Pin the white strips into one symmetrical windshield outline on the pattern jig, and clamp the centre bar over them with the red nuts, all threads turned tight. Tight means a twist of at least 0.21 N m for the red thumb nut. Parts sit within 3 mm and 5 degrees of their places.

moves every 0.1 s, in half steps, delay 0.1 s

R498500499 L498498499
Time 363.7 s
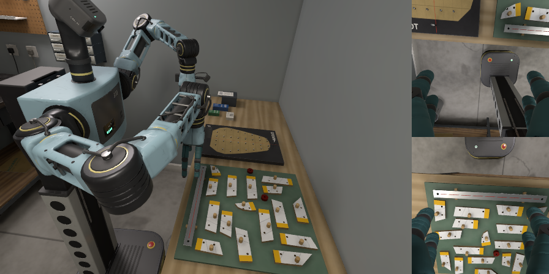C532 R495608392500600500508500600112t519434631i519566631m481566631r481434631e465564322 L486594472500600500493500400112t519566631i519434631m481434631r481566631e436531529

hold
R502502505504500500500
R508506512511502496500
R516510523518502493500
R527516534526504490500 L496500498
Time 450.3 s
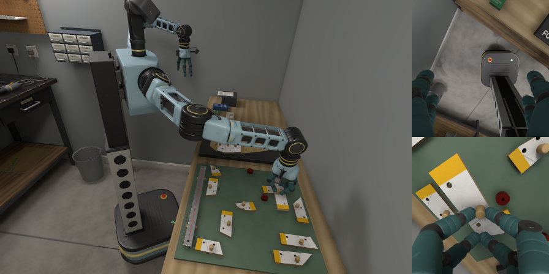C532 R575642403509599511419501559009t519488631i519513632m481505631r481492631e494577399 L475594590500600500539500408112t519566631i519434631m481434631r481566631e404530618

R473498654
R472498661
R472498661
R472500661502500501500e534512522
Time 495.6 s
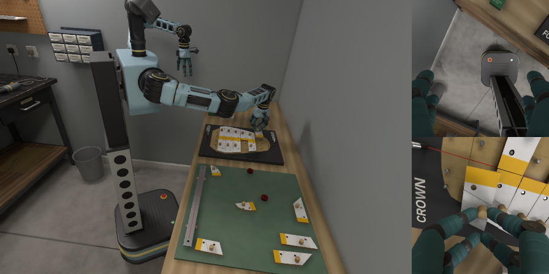C532 R581647518498599514401500486009t519490631i519515631m481507631r481493631e525588459 L475594590500600500539500408112t519566631i519434631m481434631r481566631e404531618

hold
hold
R497500497
R498500495
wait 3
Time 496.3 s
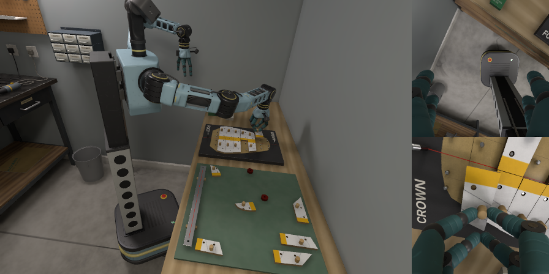C532 R581648518498599514401500487009t519490631i519515631m481507631r481493631e525588459 L475594590500600500539500408112t519566631i519434631m481434631r481566631e404531618

R501510498497506501500
R505520498495512502500
R505524498
R503522499
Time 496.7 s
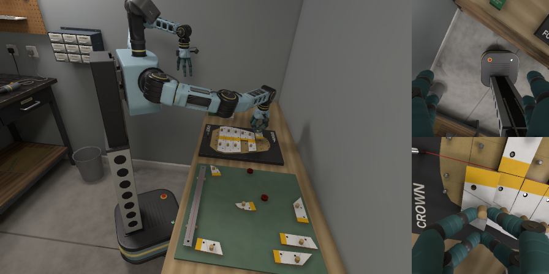C532 R582650518498599512400499491009t519490631i519515631m481507631r481493631e524589462 L475594590500600500539500408112t519566631i519434631m481434631r481566631e404531618

R499516497498502499500
R498514499
R496512498
R496512500
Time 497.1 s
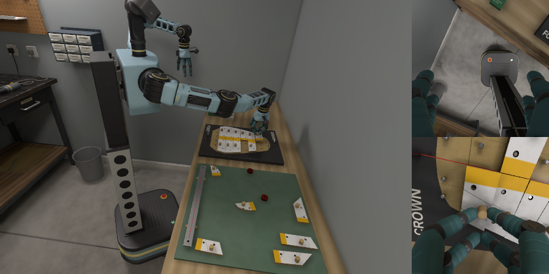C532 R582653518498599511400499492009t519490631i519515631m481507631r481493631e524590463 L475594590500600500539500408112t519566631i519434631m481434631r481566631e404531618

R496510500
R496510498
hold
hold
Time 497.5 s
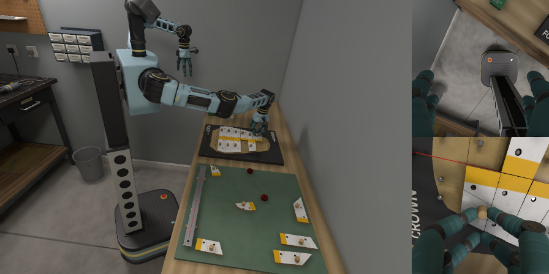C532 R582655518498599511400499492009t519490631i519515631m481507631r481493631e524591463 L475594590500600500539500408112t519566631i519434631m481434631r481566631e404531618

hold
R498498499t500502500i500495499m500498499r500503499
R498496499t500501500i500498500m500499500r500501500
R498488499t500499500i500501500m500501500r500499500
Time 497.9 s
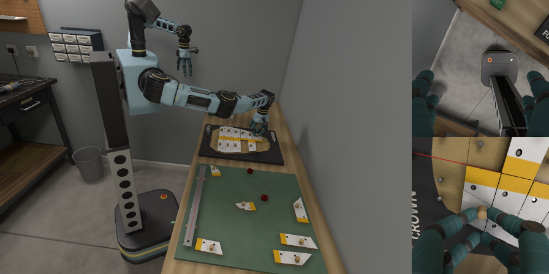C532 R582655518498599511400499492010t519489632i519515631m481507631r481493631e524591463 L475594590500600500539500408112t519566631i519434631m481434631r481566631e404531618

R496478498t500497500i500503500m500503500r500497500
R496462498t500495500i500505500m500505500r500495500
R496450498t500487499i500513499m500515500r500485500
R498454499t500489499i500509499m500514500r500486500
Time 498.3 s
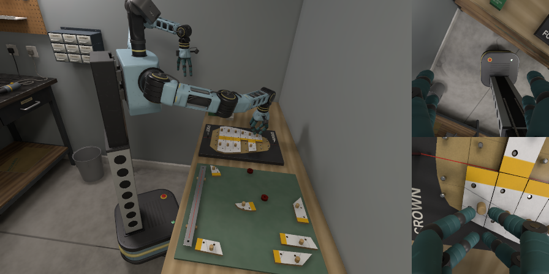C532 R582651518498599511400499492017t519485632i519518631m481510631r481490631e524590462 L475594590500600500539500408112t519566631i519434631m481434631r481566631e404531618

R498464495t500493500i500503500
R490466483500496500500t500498500i500499500m500506500
R481464463500490500500
R466472434502480501500r500499500
